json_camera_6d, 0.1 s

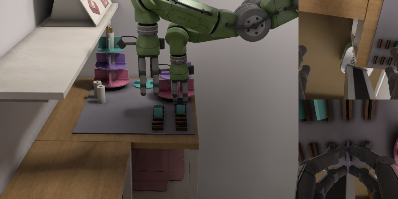R 114 5 1763, 6 93 37, 4 -37 93, 0, tips 18 -8 146, 18 7 146, -18 7 146, -18 -8 146. L -3 -52 1435, 1 93 38, -6 -38 93, 126, tips 18 74 147, 18 -74 147, -18 -74 147, -18 74 147. Base. Camera 721, -1 -93 -37
{"right": {"position": [0.114, 0.005, 1.763], "rotation": [-0.997, 0.040, 0.059, 0.040, -0.371, 0.928], "gripper": 0.000, "thumb": [0.018, -0.008, 0.146], "index": [0.018, 0.007, 0.146], "middle": [-0.018, 0.007, 0.146], "ring": [-0.018, -0.008, 0.146]}, "left": {"position": [-0.003, -0.052, 1.435], "rotation": [-0.998, 0.032, -0.047, -0.055, -0.376, 0.925], "gripper": 0.126, "thumb": [0.018, 0.074, 0.147], "index": [0.018, -0.074, 0.147], "middle": [-0.018, -0.074, 0.147], "ring": [-0.018, 0.074, 0.147]}, "base": [0.000, 0.000, 0.000]}

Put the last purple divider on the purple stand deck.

{"right": {"position": [0.115, -0.005, 1.759], "rotation": [-0.997, 0.040, 0.059, 0.040, -0.371, 0.928], "gripper": 0.000, "thumb": [0.018, 0.004, 0.140], "index": [0.018, -0.011, 0.136], "middle": [-0.018, -0.011, 0.137], "ring": [-0.018, 0.011, 0.136]}, "left": {"position": [-0.003, -0.052, 1.435], "rotation": [-0.998, 0.032, -0.047, -0.055, -0.375, 0.925], "gripper": 0.126, "thumb": [0.018, 0.074, 0.147], "index": [0.018, -0.074, 0.147], "middle": [-0.018, -0.074, 0.147], "ring": [-0.018, 0.074, 0.147]}, "base": [0.000, 0.000, 0.000]}
